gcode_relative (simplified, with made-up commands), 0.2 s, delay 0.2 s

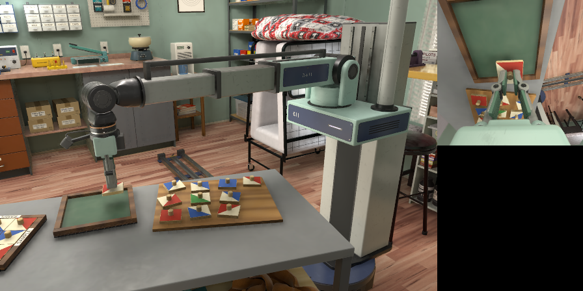R 901 78 78, -1 0 -100, -23 -97 0, 12. Base. Camera 1031 948 475, -44 -83 -34, -88 47 -3

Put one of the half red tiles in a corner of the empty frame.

G91 G1 X21.9 Y-14.5 Z-3.3 A-0.4 B0.1 C0.5 S0.3
